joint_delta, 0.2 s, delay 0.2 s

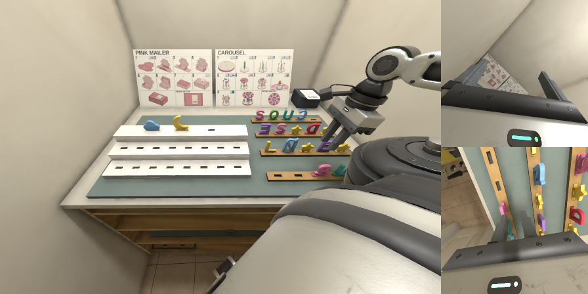R joints 72 133 -76 123 105 -82 -62, 161 -505 143, 5 6 -100, 79 -61 0, 28. L joints 142 22 -62 56 89 -73 53, 458 84 763, 83 -54 -14, -38 -74 56, 110. Torso joints 378. Base. Head -38 44. Camera 105 -51 435, 57 -44 -69, -62 -79 0

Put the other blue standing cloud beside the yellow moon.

R536589367405432537303500 L499502500505499501503500 T501 B500500500
